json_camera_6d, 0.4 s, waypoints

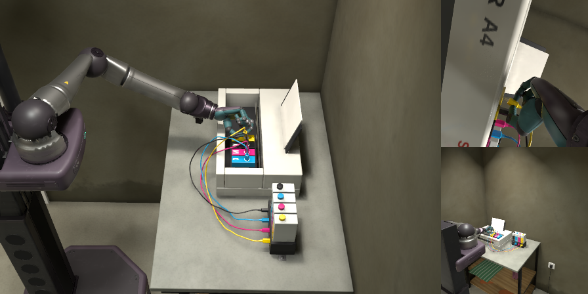R 95 -42 1811, 56 79 -26, 82 -50 28, 2, tips 20 34 107, 19 56 108, 6 45 62, -10 43 55, -22 42 50. Base. Camera 1448, 0 -69 -73
{"arm": {"position": [0.095, -0.042, 1.811], "rotation": [-0.091, 0.368, 0.925, 0.822, -0.497, 0.278], "gripper": 0.002, "thumb": [0.020, 0.034, 0.107], "index": [0.019, 0.056, 0.108], "middle": [0.006, 0.045, 0.062], "ring": [-0.010, 0.043, 0.055], "little": [-0.022, 0.042, 0.050]}, "base": [0.000, 0.000, 0.000]}

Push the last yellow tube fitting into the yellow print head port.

{"arm": {"position": [0.098, -0.041, 1.812], "rotation": [-0.091, 0.368, 0.925, 0.822, -0.497, 0.279], "gripper": 0.000, "thumb": [0.021, 0.045, 0.101], "index": [0.021, 0.046, 0.102], "middle": [0.006, 0.045, 0.063], "ring": [-0.010, 0.044, 0.055], "little": [-0.022, 0.042, 0.050]}, "base": [0.000, 0.000, 0.000]}
